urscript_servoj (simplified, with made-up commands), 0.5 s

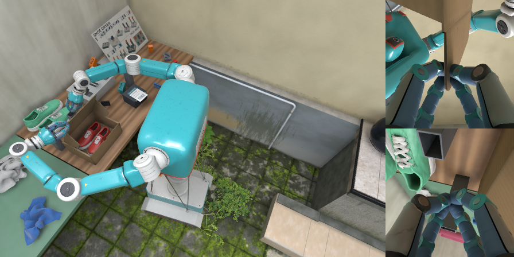R joints 83 25 -63 62 81 -62 -76, 634 -6 174, 34 43 -84, -64 76 13, 0, tips 0 -6 123, 8 0 124, 0 6 123, -9 0 123. L joints 68 48 -45 60 -24 95 27, 502 171 321, -41 -90 -12, 88 -36 -31, 2, tips 0 7 122, 9 0 123, 0 -9 123, -8 0 123. Torso joints 409. Base. Camera -215 656 1314, 11 -54 -83, -96 -27 5
right: servoj([1.4524, 0.4449, -1.0973, 1.0865, 1.4073, -1.0812, -1.3339])
right: rq_move(255)
right: set_thumb([0.000, -0.006, 0.123])
right: set_index([0.008, 0.000, 0.124])
right: set_middle([0.000, 0.006, 0.123])
right: set_ring([-0.009, 0.000, 0.123])
left: servoj([1.1922, 0.8381, -0.7934, 1.0508, -0.4207, 1.6525, 0.4767])
left: rq_move(251)
left: set_thumb([0.000, 0.007, 0.122])
left: set_index([0.009, 0.000, 0.123])
left: set_middle([0.000, -0.009, 0.123])
left: set_ring([-0.008, 0.000, 0.123])
set_torso([0.409])
set_base([0.000, 0.000, 0.0000])

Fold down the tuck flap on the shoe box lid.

right: servoj([1.4526, 0.4441, -1.0972, 1.0848, 1.4077, -1.0813, -1.3349])
right: set_thumb([0.000, -0.003, 0.120])
right: set_index([0.003, 0.000, 0.121])
right: set_middle([0.000, 0.001, 0.121])
right: set_ring([-0.003, 0.000, 0.121])
left: servoj([1.1754, 0.8602, -0.7852, 1.0969, -0.4394, 1.6274, 0.3858])
left: rq_move(255)
left: set_thumb([0.000, -0.011, 0.110])
left: set_index([-0.018, 0.000, 0.102])
left: set_middle([0.000, 0.018, 0.102])
left: set_ring([0.019, 0.000, 0.102])
set_base([0.000, 0.000, 0.0003])
